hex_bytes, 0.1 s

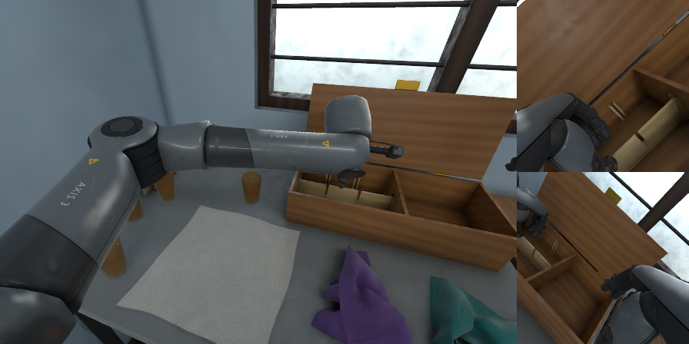R 447 212 274, -1 100 -1, 13 1 99, 96, tips 17 -13 122, 29 106 123, 6 107 125, -18 107 121. L 217 341 470, 1 100 4, -44 4 -90, 21, tips 17 -28 123, 25 -66 125, 6 -65 125, -14 -66 121. Base. Head 17 34. Camera 439, 0 56 83, 100 0 0

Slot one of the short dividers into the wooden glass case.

8008008008008008000008008008008008008008008008008008008007818187588027FF7E4C89800800800800800800800800800800800800800800800800800
